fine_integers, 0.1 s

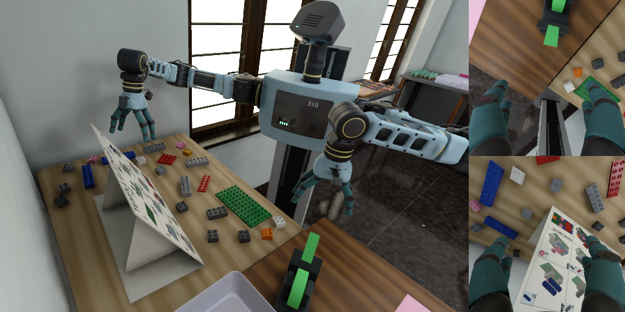R 442 -460 208, 19 2 -98, -8 100 0, 112, tips 19 -66 131, 19 66 131, -19 66 131, -19 -66 131. L 431 150 190, -1 0 -100, 19 -98 0, 112, tips 19 66 131, 19 -66 131, -19 -66 131, -19 66 131. Base. Camera 1004 140 624, -78 -33 -53, -43 90 8
44188,-45995,20845,-1239,29470,179,11170,1859,-6593,13112,1857,6576,13119,-1857,6575,13119,-1857,-6578,13118,43120,14969,19032,-31249,-3007,86,11170,1854,6610,13104,1857,-6608,13104,-1857,-6608,13104,-1857,6614,13101,0,0,0

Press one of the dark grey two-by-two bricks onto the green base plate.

44476,-46219,21177,-1056,29336,109,11170,1859,-6583,13116,1857,6567,13123,-1857,6567,13123,-1857,-6567,13123,43121,14977,19029,-31256,-3005,86,11170,1854,6610,13104,1857,-6608,13104,-1857,-6608,13104,-1857,6614,13101,13,5,1
